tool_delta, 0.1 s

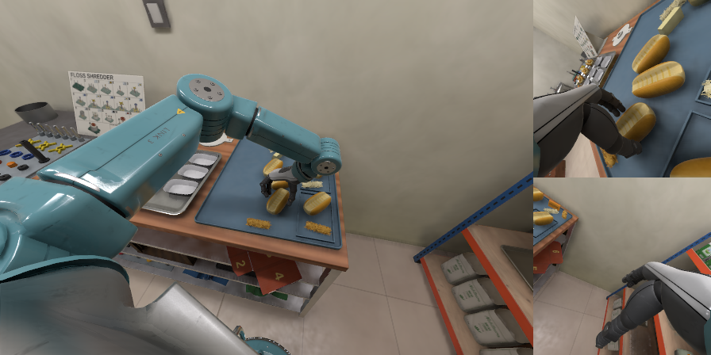R 460 223 97, 0 100 0, 52 0 85, 96, tips 15 -12 123, 21 106 124, 4 106 125. L 38 449 373, -10 98 -15, 85 0 -53, 63, tips 15 -7 125, 21 -84 125, 4 -84 125. Base. Head 32 44. Camera 494, 0 69 72, 100 0 0

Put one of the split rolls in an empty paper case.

R500500500 L502500509500500500493t500498500i500505500m500505500 E499500
